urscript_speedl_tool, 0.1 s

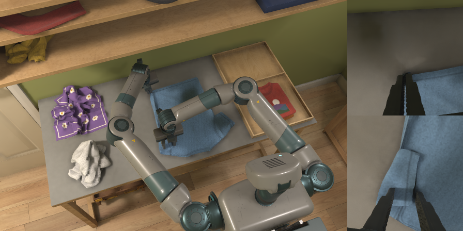R -32 1373 607, 0 100 0, 94 0 33, 42. L -141 1367 920, 7 97 24, 93 -15 33, 5. Base. Camera 2191, -1 87 49, 100 1 0

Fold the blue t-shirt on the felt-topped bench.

speedl(in_tool([0.000, 0.001, 0.014, 0.00, 0.00, 0.00]), a=5) # right
rq_move(171) # right
speedl(in_tool([0.000, 0.000, 0.000, 0.00, 0.00, 0.00]), a=5) # left
rq_move(242) # left
set_base([0.000, 0.000, 0.00])
